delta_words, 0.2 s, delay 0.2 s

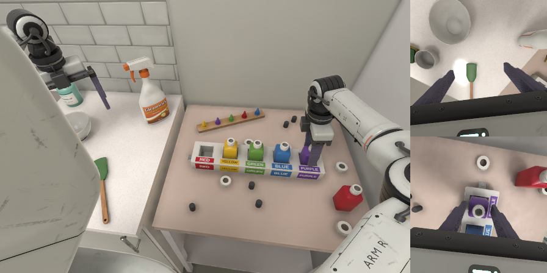R 314 600 427, 14 99 -2, -14 0 -99, 64. L -397 440 491, 0 100 0, 84 0 55, 128. Base. Camera 1538, -4 76 65, 100 6 0

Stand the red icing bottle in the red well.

R right 4 up 59 near 8 tipnear 1 tipright 6 L right 0 B500500500
